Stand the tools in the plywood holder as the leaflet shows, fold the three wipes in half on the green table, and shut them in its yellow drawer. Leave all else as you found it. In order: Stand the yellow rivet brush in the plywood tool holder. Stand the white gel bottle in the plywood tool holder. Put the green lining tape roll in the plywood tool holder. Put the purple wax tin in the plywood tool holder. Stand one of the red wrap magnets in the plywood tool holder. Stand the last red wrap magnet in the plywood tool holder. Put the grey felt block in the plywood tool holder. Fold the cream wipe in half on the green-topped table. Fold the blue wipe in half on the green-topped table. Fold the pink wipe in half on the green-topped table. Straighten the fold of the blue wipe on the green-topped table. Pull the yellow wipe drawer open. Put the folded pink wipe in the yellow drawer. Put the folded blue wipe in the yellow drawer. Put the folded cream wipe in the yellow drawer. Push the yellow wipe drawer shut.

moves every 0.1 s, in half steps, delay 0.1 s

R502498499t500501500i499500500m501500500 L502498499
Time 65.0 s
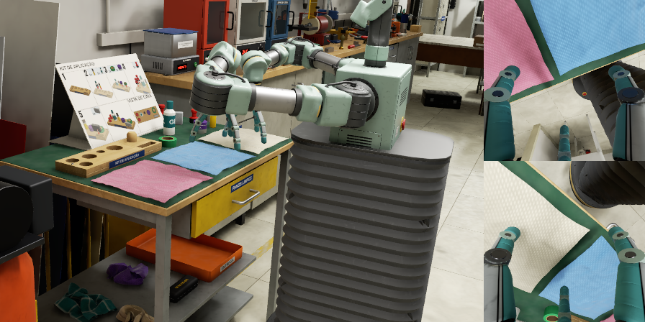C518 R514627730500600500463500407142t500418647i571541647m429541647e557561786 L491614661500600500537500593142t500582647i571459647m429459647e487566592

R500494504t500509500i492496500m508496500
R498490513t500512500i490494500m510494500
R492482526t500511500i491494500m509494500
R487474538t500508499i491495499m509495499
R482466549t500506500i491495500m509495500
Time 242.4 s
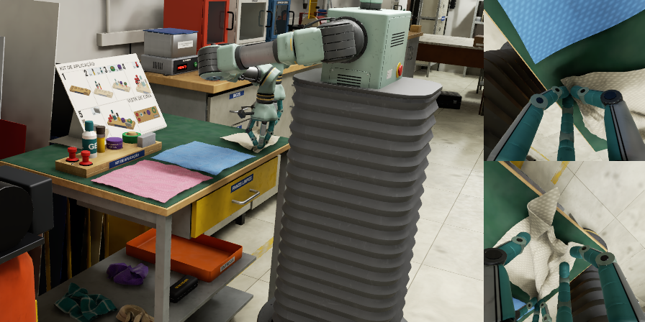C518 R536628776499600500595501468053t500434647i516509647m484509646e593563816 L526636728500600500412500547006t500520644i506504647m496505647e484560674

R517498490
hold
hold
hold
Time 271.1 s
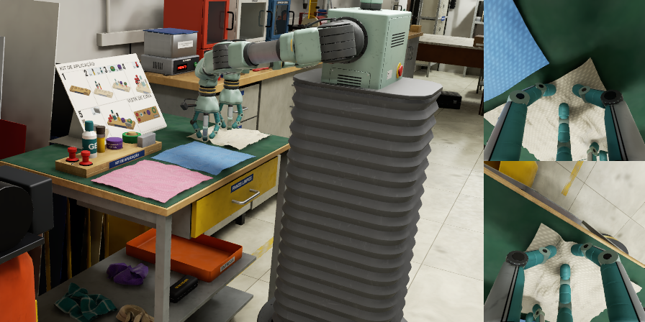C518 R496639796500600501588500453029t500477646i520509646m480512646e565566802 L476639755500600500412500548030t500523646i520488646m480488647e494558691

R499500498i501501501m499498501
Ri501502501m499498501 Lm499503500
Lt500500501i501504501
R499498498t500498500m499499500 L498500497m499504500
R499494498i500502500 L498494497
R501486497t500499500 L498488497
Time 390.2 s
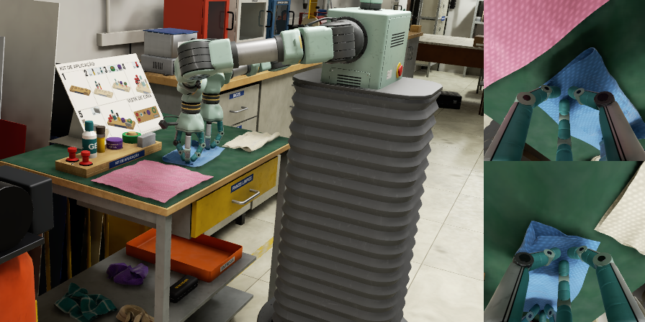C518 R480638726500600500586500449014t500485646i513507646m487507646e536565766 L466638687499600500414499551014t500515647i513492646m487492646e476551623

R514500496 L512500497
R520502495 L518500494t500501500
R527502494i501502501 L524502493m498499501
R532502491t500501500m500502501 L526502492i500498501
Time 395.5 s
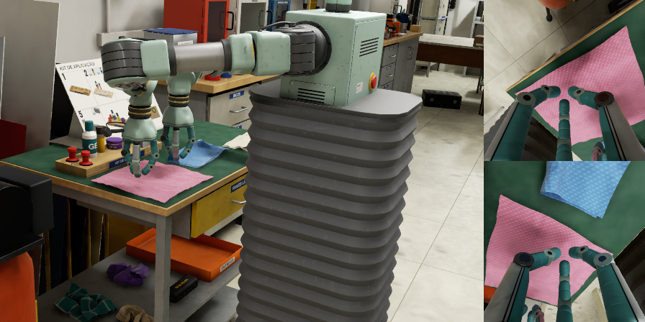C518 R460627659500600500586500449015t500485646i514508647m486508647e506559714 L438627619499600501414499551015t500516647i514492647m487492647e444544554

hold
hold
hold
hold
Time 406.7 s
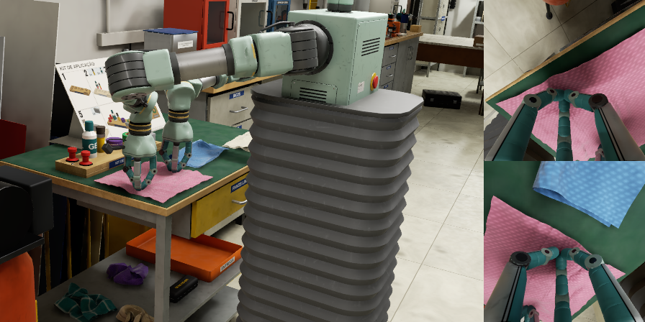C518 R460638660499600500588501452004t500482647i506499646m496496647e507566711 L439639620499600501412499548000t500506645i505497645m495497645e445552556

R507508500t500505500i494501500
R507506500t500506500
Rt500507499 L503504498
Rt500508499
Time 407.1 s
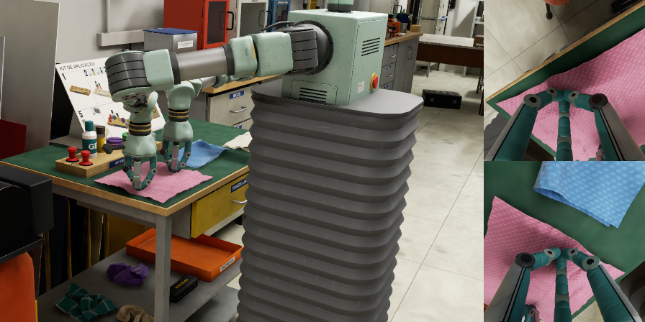C518 R460638660499600500588501452002t500485648i505499648m495497648e507566711 L439639620500600501412499548000t500506645i505497645m495497645e445552556

R506506499t500509499
Rt500507498
Rt500512494i485495492m515497492
Rt500519489i476489484m524491484
R509506499t500523486i471486477m530488477
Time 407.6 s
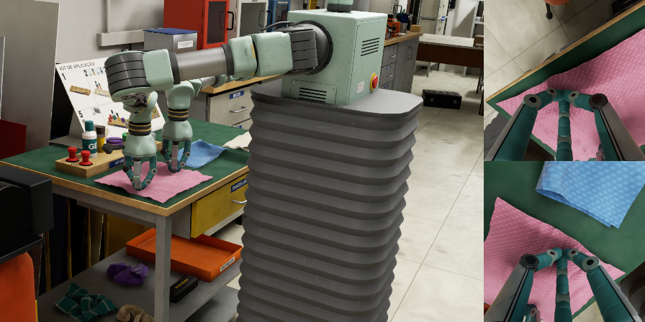C518 R459638660499600500588501452000t500488648i505500648m495498648e507566711 L439639620500600500412499548000t500506645i505497645m495497645e445552556

hold
hold
hold
hold
hold
hold
R506506499 L503506498
hold
L503504498
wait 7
R507496500t500516490i477490482m523491482 L503490498t500489493i485509488m515509488
R507484500t500494498i501504496m499505496 L503478498t500512501i506497499m494497499
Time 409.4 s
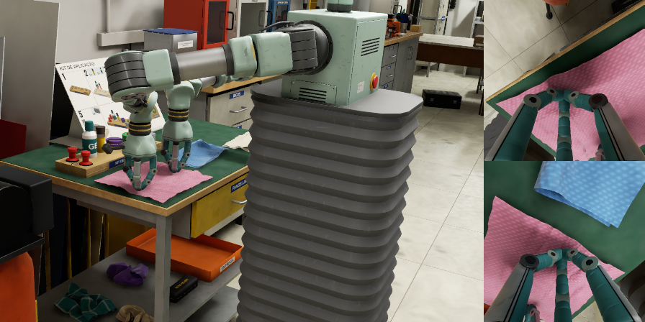C518 R460638660499600500588501452000t500489648i505499648m495498648e507566711 L439639620500600500412499548000t500506645i505497645m495497645e445552556

R507478500t500471500i525518500m475518500 L502472499t500531503i531482503m469482503
R504476500t500465501i536524500m464524500 L503470501t500543502i536479503m462478503
Rt500471501m468522501 L504480500t500534501i534480502m466480502
Rt500481499i525514499m476516499 Lt500520499
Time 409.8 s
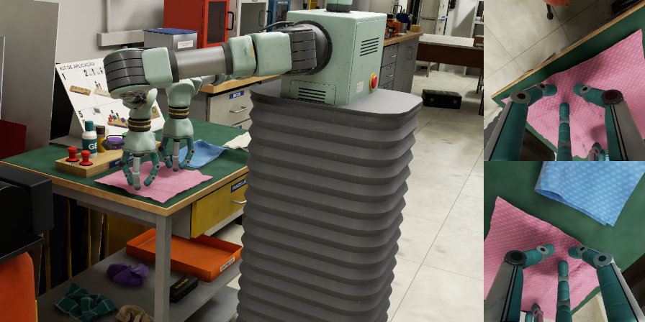C518 R460636660500600500588500452053t500461648i528516648m471515648e507564712 L439635620500600500412500548061t500540648i532481648m467481648e445549555

R504496500i513507499 L503496498
R504496500 L503498498
R506496499
L506498499
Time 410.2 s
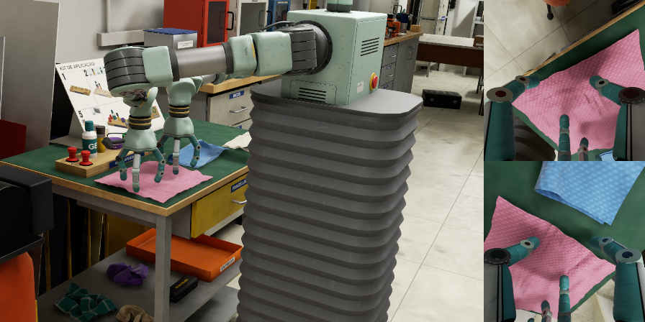C518 R460635660500600500588500452088t500448647i545526647m455526647e507564712 L439635620500600500412500548088t500553647i545474647m455474647e445549555

R507498500 L506496499
hold
R507498500 L503496498
L503498498
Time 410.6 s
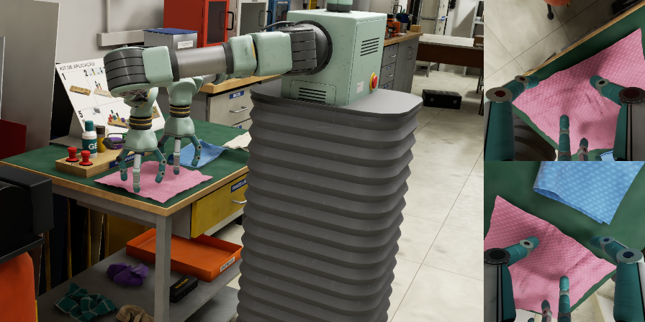C518 R461635660500600500588500452089t500447647i546526647m454526647e507564712 L439635620500600500412500548089t500553647i546474647m454474647e445549554

R506498499 L503498498
L505498497
R506498499
hold
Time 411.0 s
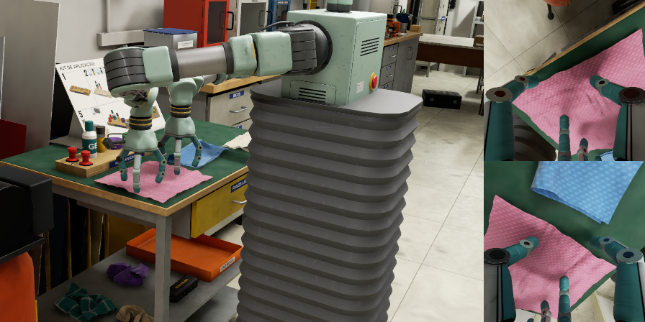C518 R461635660500600500588500452089t500447647i546526647m454526647e507564712 L439635619500600500412500548089t500553647i546474647m454474647e445549554

L504496500
R504498500 L504496500
R506496499 L506496499
hold
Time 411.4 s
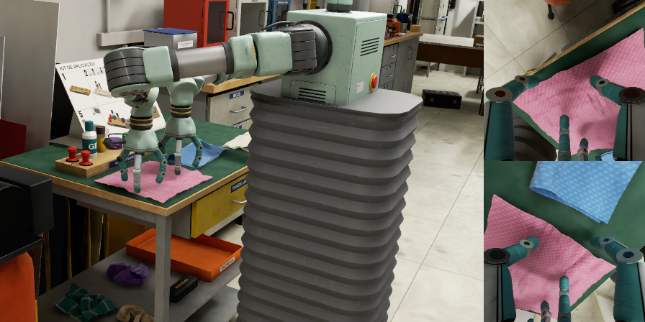C518 R462635660500600500588500452089t500447647i546526647m454526647e507564712 L440635619500600500412500548089t500553647i546474647m454474647e445549554

R507496500 L505498497
hold
R505498501 L503498498
R504498500
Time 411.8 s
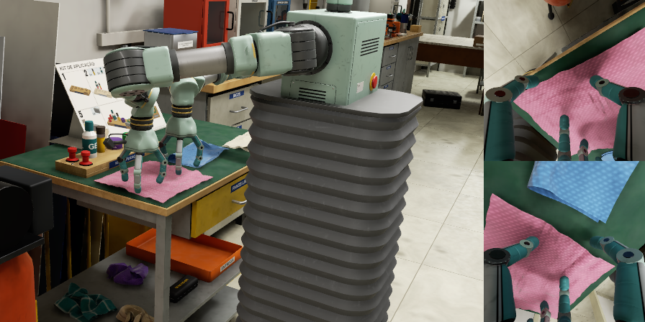C518 R463635659500600500588500452089t500447647i546526647m454526647e507564713 L440635618500600500412500548089t500553647i546474647m454474647e445549553

R506498499 L503496498
hold
hold
L504498500
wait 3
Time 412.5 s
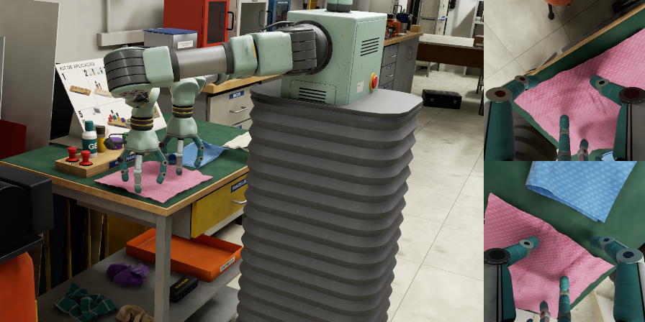C518 R463635659500600500588500452089t500447647i546526647m454526647e507564713 L440635618500600500412500548089t500553647i546474647m454474647e445549553

R503498501
R503504501 L503504501
R503512501 L503512501
R503518501 L503518501
R503518501 L503518501
R503516501 L503516501
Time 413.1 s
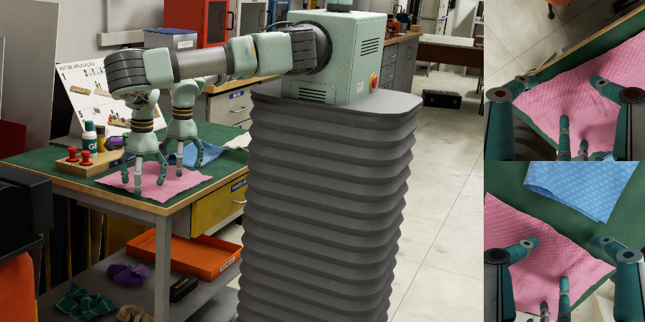C518 R463637659500600500588500452089t500447647i546526647m454526647e507565713 L440637618500600500412500548089t500553647i546474647m454474647e445550553

R504514500 L503512501
R504512500 L503510501
R504510500 L502510499
R503506501 L502508499
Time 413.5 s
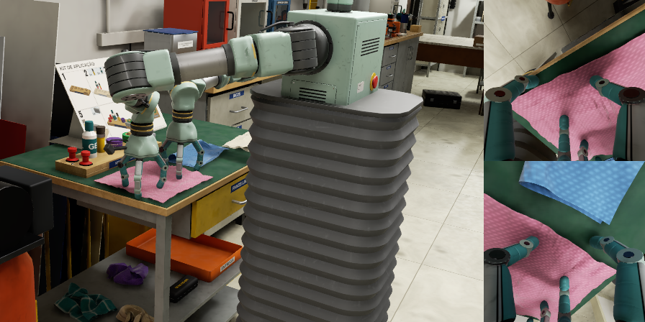C518 R463639659500600500588500452089t500447647i546526647m454526646e508566712 L440639618500600500412500548089t500553647i546474646m455474646e445552554

L502506499m499500501
Ri500501500
hold
Ri500501500 Lt500501500
Lm499501501
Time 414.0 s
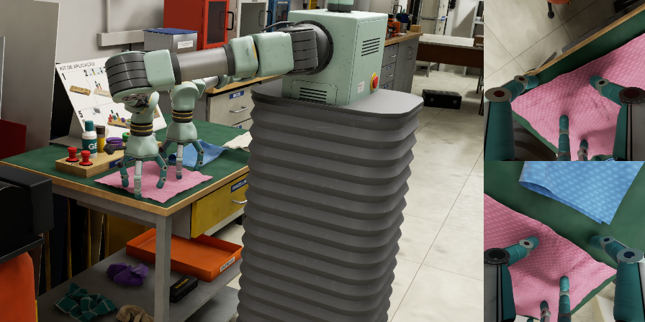C518 R463639659500600500588500452089t500447647i546526646m454526646e508566712 L440639618500600500412500548089t500553647i546473646m455473646e445552554

Li500500501
Rm499500501 Lm498501501
Rt500505500i495498501m505497501 Lt500495500i495503500m504503500
R504504500i495498500 L504506500
R503504498 L505504501
Rt500505500 L504504502t500495500
R502504499t500505500i496497500 L504504502t500495500i495502500m504503500
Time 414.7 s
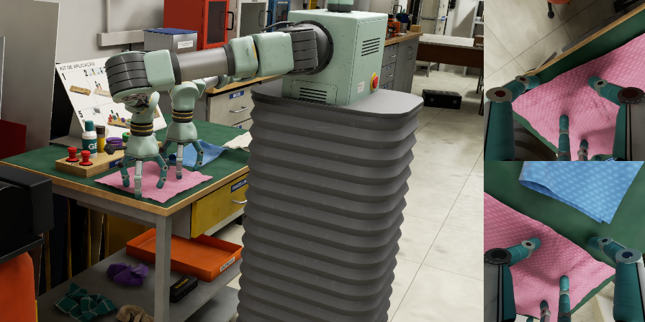C518 R463639659500600499588500452084t500451647i542525646m456526647e508567712 L441639618500600500412500548085t500550647i544475646m455474646e445552554

R502504499t500505500i496497500m500499500 L504504502t500495500i495502500m500501500
Rt500505500i496497500 Lt500495500i495503500
R502506499t500505500i496498500 L506504503t500495500
R501504497i496498500 Lt500495500
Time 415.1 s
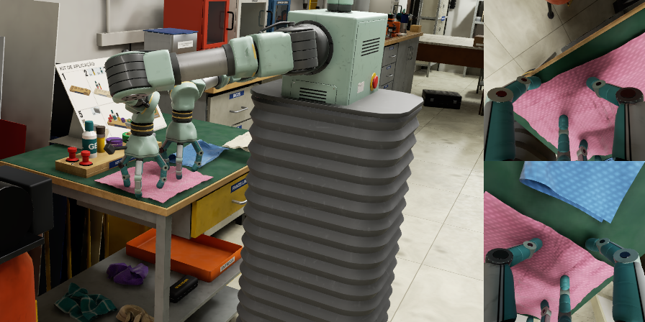C518 R463639659500600500588500452079t500453647i539523646m457526646e507566712 L440639619500600500412500548082t500547647i542476646m456473646e445552554

Ri496498500 L506504503t500495500i496503501
R502504496t500505499i496498500m499499500 L506506503t500495500
R502504496t500505499i496498500 L507504505t500495500i496502500
R501504495t500505500i496498500 Lt500495500
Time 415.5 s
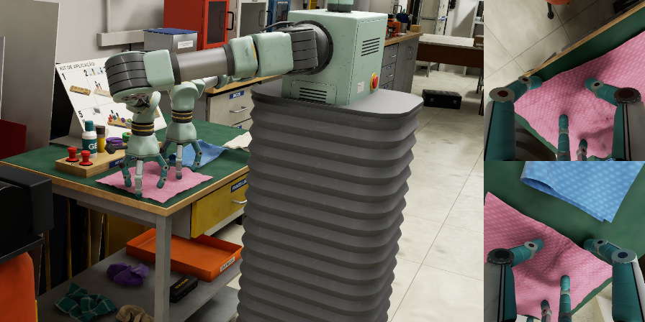C518 R463639658500600500588500452075t500456647i537521646m458526646e507566711 L441639619499600500412500548079t500544647i542477647m457473646e445552554

Rt500505500 Lt500494500
L506504503i495502500
Rt500505500i496498500 L506504503t500494499i496502500
Rt500505500i496498500 Lt500499499i496502500
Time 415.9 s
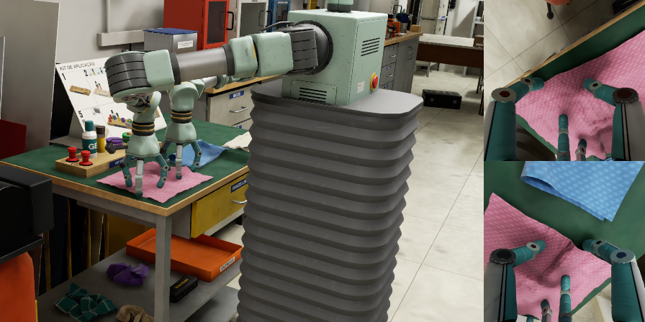C518 R462639658500600500588500452071t500459647i535520647m459527646e507566711 L441639619499600500412499548075t500542647i538478646m457473646e445552555

R502502496t500505500i496498500 Li496502500
Rt500500499i496497500
Ri496497500 Lm498500501
R503504498t500499500i496498500
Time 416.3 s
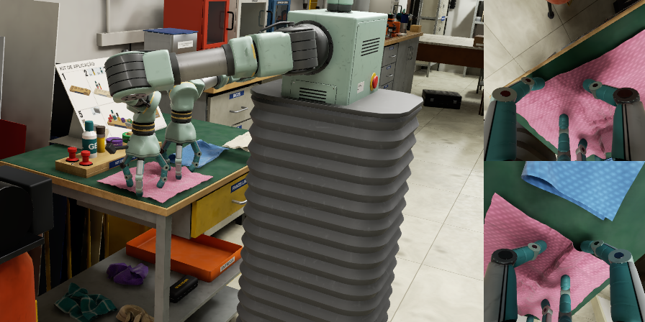C518 R462639658500600500588500452068t500460646i533518647m459526646e507566711 L441639619500600500412500548073t500541646i538479646m458474646e445552555

Ri495498500
Li499500500
Ri495498500 Lt500493499i490505498m509507499
L503506501t500485497i480510495m519512497
Ri494498500 Lt500479494i473514491m527517493
Lt500480494i478512491m527517492
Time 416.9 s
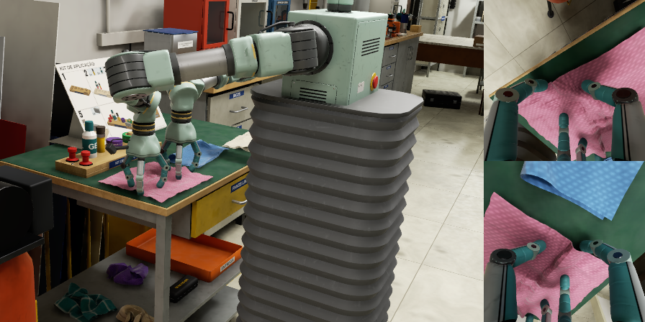C518 R463639658500600500588500452068t500459647i532517647m458525646e507566710 L442639620500600500412500548052t500532645i525486644m465479645e445552555

Lt500485495i484509493m522514492
Lt500489498i490506497m516508495
Lt500491499i493504499m512506496
Rt500501500i497499499 Lt500492499i494504499m509504497
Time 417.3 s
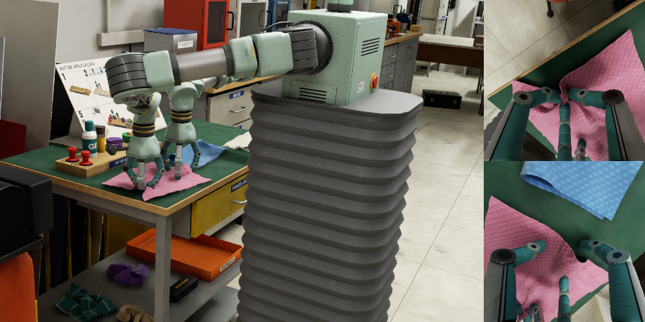C518 R462638658501600500588500452071t500459647i532517647m454526646e507566710 L441640620500600500412500548008t500514640i507496637m487493639e445553555

Rt500509498i488494496m512494499 Lt500491498i493505498m510505497
Rt500516496i478489492m522488497 Lt500490496i491506496m511506496
R503502501t500522494i475486489m529484494 Lt500488496i490507495m512507495
Rt500518495i480489491m527484493 Lt500487495i489508494m513508494
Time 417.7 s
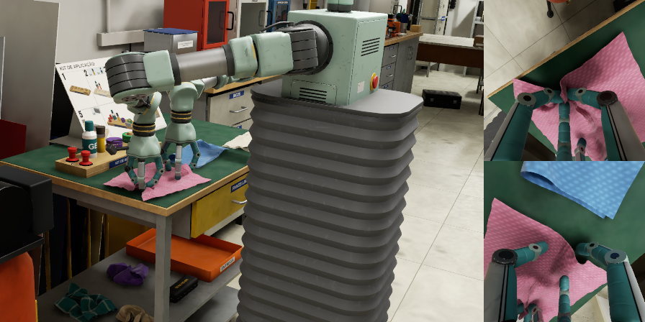C518 R462639657500600500588500453047t500470644i518510643m462522645e507567710 L441639620500600501412500548006t500512643i505496640m488493641e445552555

Rt500514496i486492494m520489494 Lm514508493
Rt500511497i490494497m512493496 Lt500487493i488509492
Rt500493506i511506510m494503506 Lt500487493m515509492
Rt500492507i515509511m490507507
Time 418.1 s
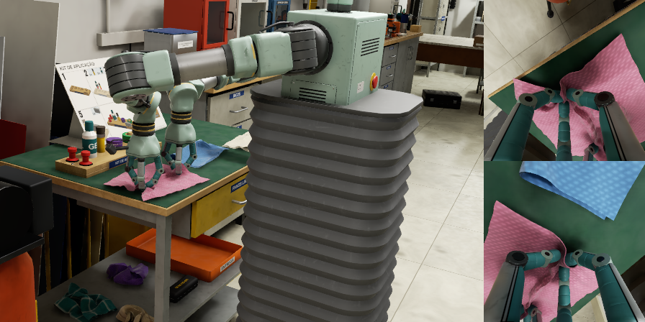C518 R462639658500600500588500452007t500486640i503502637m484508640e507567710 L441639620500600500412500548005t500511644i505495641m488493642e445552555

Rt500496503i506503505m499502503
Rt500508497i488493494m513493495 Lt500486493
Rt500517492i476486485m524487488
R501502502t500515493i480489487m520489489 Li487509492
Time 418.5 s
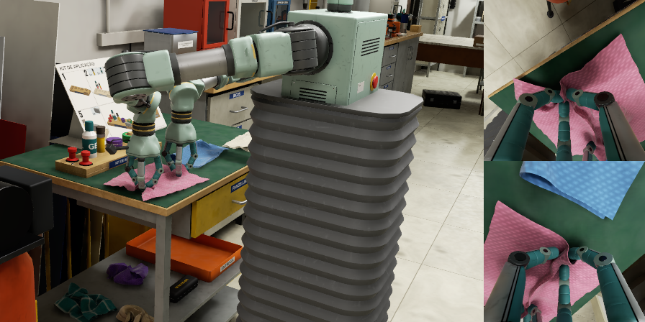C518 R462639658500600500588500452009t500485643i506503642m485508643e507567710 L441639620500600500412500548005t500511644i505495641m488493642e445552555

R503502501t500511495i487492491m516491491 Li487510491
Rt500511495 Lt500486492
R504504502 Li486510490m516510491
Ri487491491
Rm516491491
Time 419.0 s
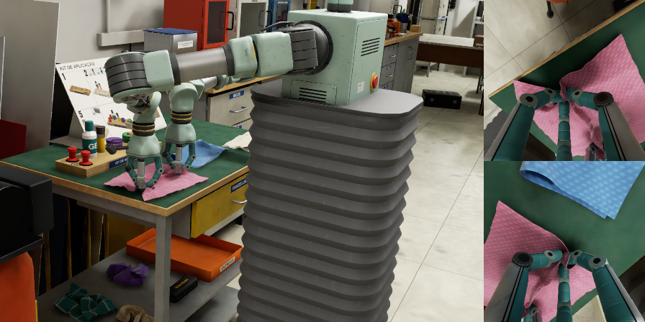C518 R462639657500600500588500452004t500488643i502503641m488506642e507567710 L441639620500600501412500548005t500511644i505495642m488493642e445552555

Rt500512494
Lt500485492
Ri486491490
hold
R503502505
hold
hold
R504504502m517491490
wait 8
R503502505
hold
R503504505
Rt500513494
hold
hold
Rt500513493i485490489
R504504502
hold
hold
R505500504 L503500498
R505496504 L503496498
R505490504 L502490499
R504482502 L502482499
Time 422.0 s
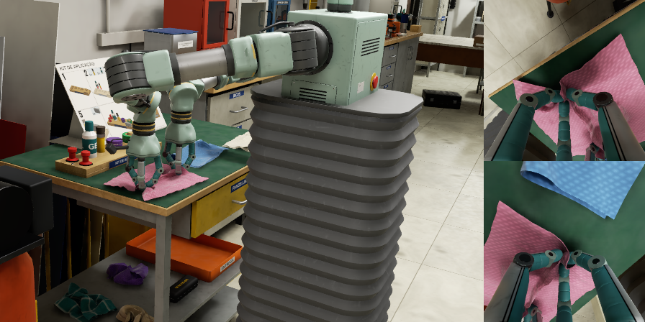C518 R462639657500600500588500452004t500488644i502503642m488507643e507566711 L441639620500600500412500548005t500511645i505495642m489493642e445552555

R504474502 L502474499
R504466502 L503466498i486510490
R504462502 L503462498t500485491
R504460502 L503460498
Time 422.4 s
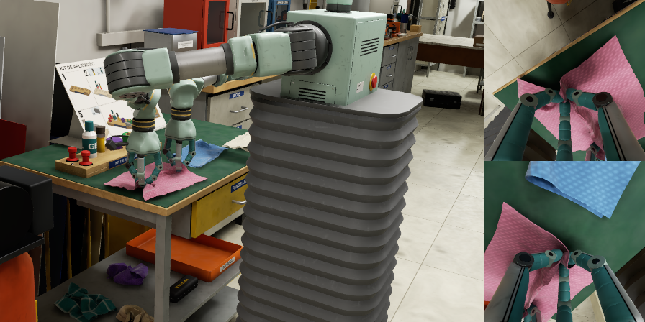C518 R462636658500600500588500452003t500488644i502503642m488506643e506564711 L441636620500600500412500548004t500511645i505495642m488495642e445550554

R504460502 L502460499
R503460501 L502458499
R504460500 L502458499
R504458500 L503458501
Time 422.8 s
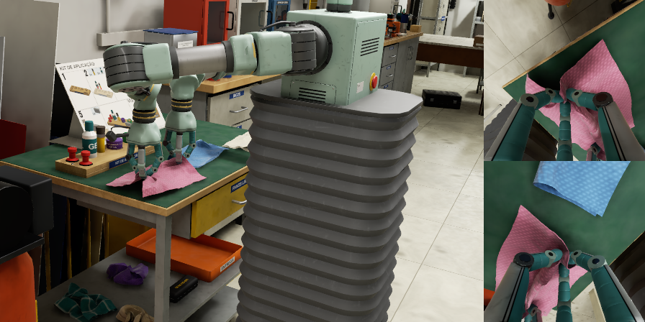C518 R462630658500600500588500452003t500488644i502503642m488506643e506560712 L441629620500600500412500548004t500511645i505495642m488495643e445547553

R505458501 L504458500
R507458500 L506458499
R509460499 L507458496
R508460498 L509458495
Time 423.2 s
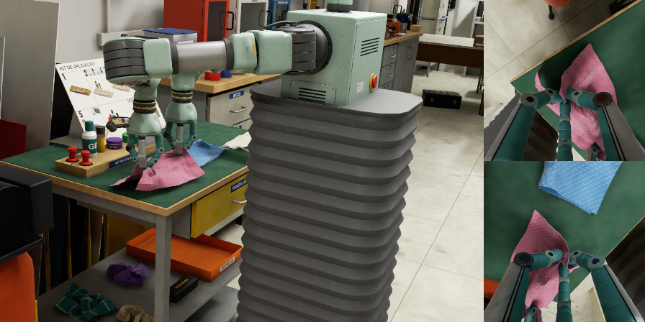C518 R462623658500600500588500452003t500488644i502503642m488506643e505556713 L442623620500600500412500548004t500511645i505495642m488495643e445543552

R510460497t500514493 L509458495
R510460497 L510460497
R512460497m517490489 L511460496
R512460497m518490489 L513460495
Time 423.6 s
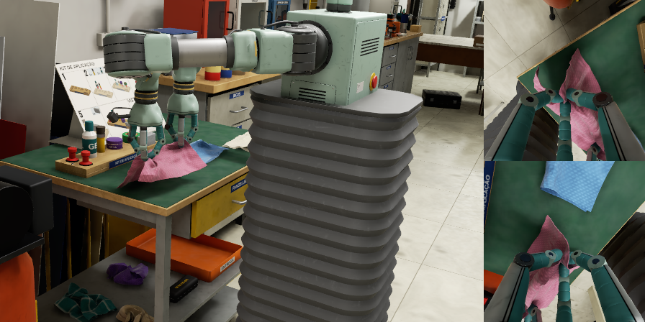C518 R463617657500600500588500452003t500488644i502503642m488507643e504552714 L443617619500600500412500548004t500511645i505495642m488495643e445540551

R514460496i484489488 L512460493i486510490
R514462496 L513460495
R513464495 L513462495
R512466497t500515492 L513464495m517508490
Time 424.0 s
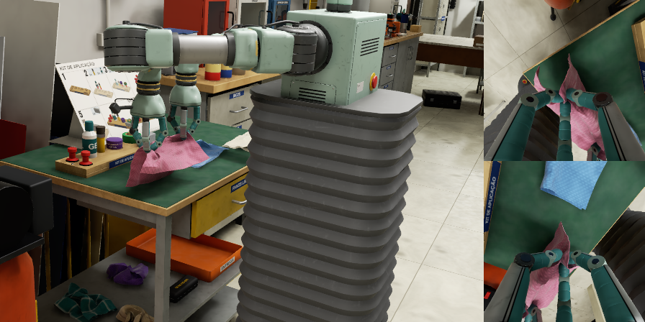C518 R465610656500600500588500452003t500488644i502503643m488506644e504548715 L444611618500600500412500548004t500511645i505495642m488495643e445536549

R512470497 L511468496
R511472498 L509474495
R508478498 L507478496
R506484499 L506482499
